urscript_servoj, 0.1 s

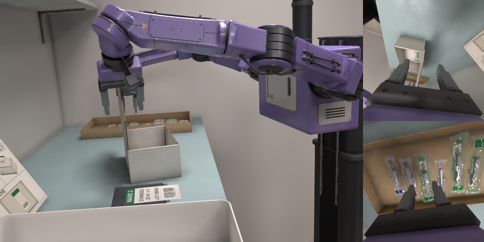R joints 122 51 38 56 -35 -97 -55, 574 -542 94, -2 -10 -99, -98 20 0, 44. L joints 113 24 70 38 0 -116 -36, 647 191 241, -4 -50 -86, 100 -2 -3, 70. Torso joints 692. Base. Camera 706 1081 391, -21 -95 -22, -97 23 -7
servoj([2.1235, 0.8889, 0.6636, 0.9798, -0.6161, -1.6930, -0.9514]) # right
rq_move(136) # right
servoj([1.9660, 0.4166, 1.2161, 0.6651, -0.0055, -2.0236, -0.6247]) # left
rq_move(65) # left
set_torso([0.692])
set_base([0.000, 0.000, 0.0000])

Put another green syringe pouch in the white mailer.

servoj([2.1254, 0.8889, 0.6629, 0.9833, -0.6185, -1.6914, -0.9488]) # right
set_base([0.000, 0.000, 0.0002])
